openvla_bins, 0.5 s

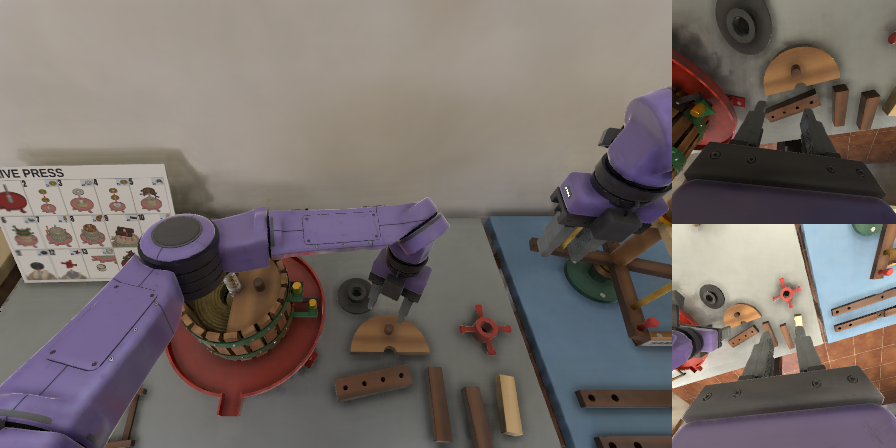R 330 34 472, 0 62 79, 98 14 -11, 32. L 101 164 632, -13 77 62, 88 38 -29, 50. Base. Head 0 52. Camera 754, 0 -62 -79

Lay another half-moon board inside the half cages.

128 128 128 128 128 128 87 136 142 148 127 130 131 135 128 128 128 128 128
